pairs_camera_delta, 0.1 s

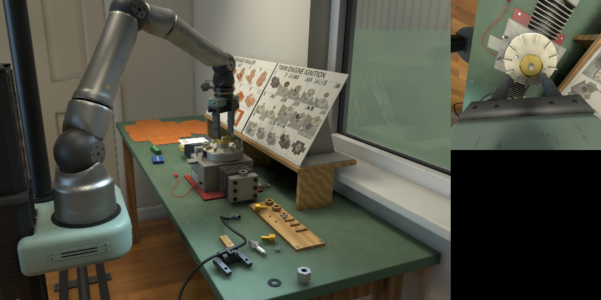R -5 -62 1383, 0 96 29, 62 -23 75, 62. Base. Camera 539, 0 -96 -29

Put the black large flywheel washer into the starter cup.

position x=+13 y=+12 z=-52 rotation rx=+1.0 ry=-0.4 rz=+1.4 | base forward=+0 left=+0 turn_left=+0.0
